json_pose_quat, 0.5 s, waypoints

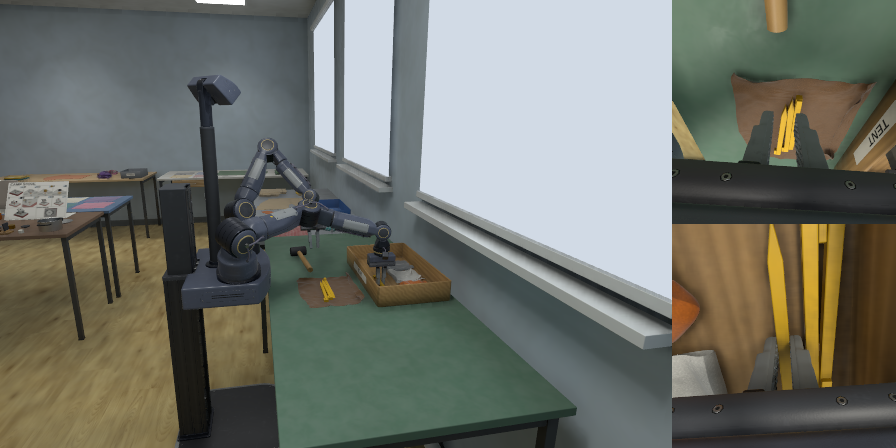R 638 -45 24, 0 1 -100, -100 4 0, 11. L 382 136 140, 1 -39 -92, 100 1 0, 20. Base. Camera 144 -1588 688, 19 95 -25, 98 -19 0
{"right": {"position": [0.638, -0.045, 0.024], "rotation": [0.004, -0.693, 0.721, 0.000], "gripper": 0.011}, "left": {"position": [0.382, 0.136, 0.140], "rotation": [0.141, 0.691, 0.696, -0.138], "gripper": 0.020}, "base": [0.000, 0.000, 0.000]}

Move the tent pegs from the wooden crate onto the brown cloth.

{"right": {"position": [0.638, -0.045, 0.025], "gripper": 0.026}}
